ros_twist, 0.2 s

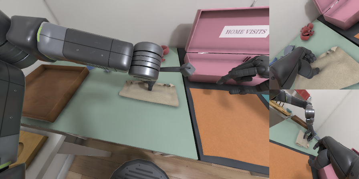R 497 -230 872, 13 48 -87, 22 84 50, 25, tips 15 19 124, 15 75 125, 6 43 74, -10 40 66, -22 39 59. L 538 19 795, 0 0 -100, -100 -1 0, 28, tips 16 -26 124, 21 -69 125, 4 -68 125, -13 -68 121, -28 -70 109. Base. Head 12 32. Camera 261 16 1116, 59 17 -79, 19 -98 -7

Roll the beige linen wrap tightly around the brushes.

right_twist: {linear: {x: 0.000, y: 0.000, z: 0.000}, angular: {x: 0.00, y: 0.00, z: 0.00}}
right_gripper: {position: 0.025}
right_thumb: {thumb_x: 0.000, thumb_y: 0.000, thumb_z: 0.000}
right_index: {index_x: 0.000, index_y: 0.000, index_z: 0.000}
right_middle: {middle_x: 0.000, middle_y: 0.000, middle_z: 0.000}
right_ring: {ring_x: 0.000, ring_y: 0.000, ring_z: 0.000}
right_little: {little_x: 0.000, little_y: 0.000, little_z: 0.000}
left_twist: {linear: {x: 0.017, y: -0.001, z: 0.004}, angular: {x: 0.00, y: 0.00, z: 0.00}}
left_gripper: {position: 0.064}
left_thumb: {thumb_x: -0.002, thumb_y: 0.073, thumb_z: -0.006}
left_index: {index_x: 0.000, index_y: -0.028, index_z: -0.001}
left_middle: {middle_x: 0.000, middle_y: -0.039, middle_z: 0.000}
left_ring: {ring_x: 0.000, ring_y: -0.035, ring_z: 0.000}
left_little: {little_x: 0.005, little_y: -0.034, little_z: 0.001}
cmd_vel: {linear: {x: 0.000, y: 0.000}, angular: {z: 0.00}}
head: {pan: 0.00, tilt: 0.00}
